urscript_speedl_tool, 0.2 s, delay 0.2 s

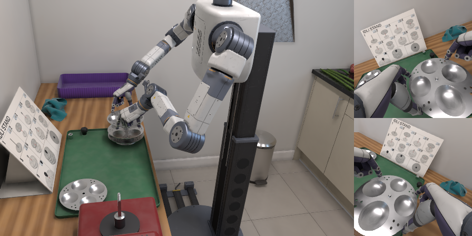R -221 741 1413, 10 95 -29, -95 0 -32, 61, tips 11 -5 125, 12 97 126, 7 45 62, -10 43 56, -22 41 51. L -177 740 1275, -10 95 29, 95 0 32, 58, tips 9 3 124, 13 -95 126, 6 -45 63, -10 -43 56, -22 -41 51. Base. Camera 862, 3 48 88, 100 -6 0

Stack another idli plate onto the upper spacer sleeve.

speedl(in_tool([-0.020, 0.001, 0.062, 0.00, 0.00, 0.00]), a=5) # right
rq_move(134) # right
set_thumb([0.000, 0.000, 0.000]) # right
set_index([0.000, 0.000, 0.000]) # right
set_middle([0.000, 0.000, 0.000]) # right
set_ring([0.000, 0.000, 0.000]) # right
set_little([0.000, 0.000, 0.000]) # right
speedl(in_tool([-0.020, 0.004, 0.061, 0.00, 0.00, 0.00]), a=5) # left
rq_move(141) # left
set_thumb([0.000, 0.000, 0.000]) # left
set_index([0.000, 0.000, 0.000]) # left
set_middle([0.000, 0.000, 0.000]) # left
set_ring([0.000, 0.000, 0.000]) # left
set_little([0.000, 0.000, 0.000]) # left
set_base([0.000, 0.000, 0.00])
